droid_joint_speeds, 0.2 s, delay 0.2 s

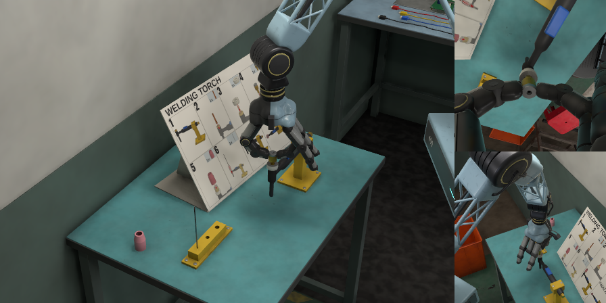R joints 52 35 43 127 -40 37 -153, 536 -135 181, -5 1 -100, -99 10 5, 15, tips 0 -22 157, 30 103 174, 0 17 160, -30 100 175. Torso joints 586. Camera 631 1297 1196, 1 -82 -57, -100 -1 0

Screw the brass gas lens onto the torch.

[-0.02, 0.01, -0.02, 0.01, -0.02, -0.02, 0.02, 1.00, 0.000, 0.000, 0.000, 0.000, 0.000, 0.000, 0.000, 0.000, 0.000, 0.000, 0.000, 0.000, 0.000]
